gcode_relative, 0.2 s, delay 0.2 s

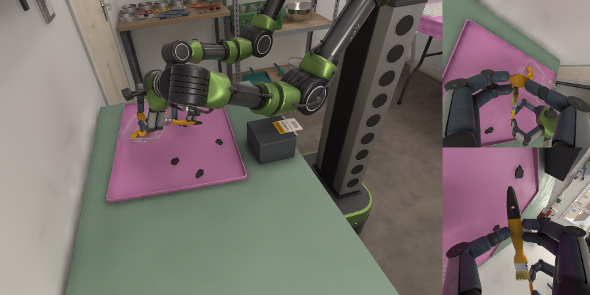R 619 172 913, -15 85 -50, -63 31 72, 15, tips 0 -17 129, 12 16 130, -12 15 130. L 741 252 1014, 49 -37 -79, 15 -85 50, 19, tips 0 21 129, 12 -18 130, -12 -12 131. Base. Camera 663 900 1411, -14 -75 -64, -97 25 -7

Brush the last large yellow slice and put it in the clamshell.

T1 G91 G1 X-12.9 Y-17.8 Z25.0 A1.2 B2.0 C-4.5 S0.1
T2 G91 G1 X0.3 Y-1.2 Z-1.4 A0.2 B0.1 C0.0 S3.9
